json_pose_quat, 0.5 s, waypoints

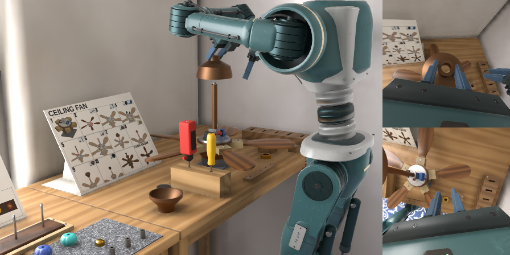R 445 -300 1101, 32 14 -94, 42 -91 0, 24. L 472 -106 1193, 69 -25 -68, -35 -94 0, 39. Base. Camera -469 1431 1358, 55 -80 -23, -83 -56 -1
{"right": {"position": [0.445, -0.300, 1.101], "rotation": [0.037, -0.961, -0.210, -0.173], "gripper": 0.024}, "left": {"position": [0.472, -0.106, 1.193], "rotation": [0.068, 0.902, -0.162, 0.394], "gripper": 0.039}, "base": [0.000, 0.000, 0.000]}

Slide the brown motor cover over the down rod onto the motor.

{"left": {"position": [0.472, -0.105, 1.020], "rotation": [0.069, 0.902, -0.161, 0.394], "gripper": 0.029}}
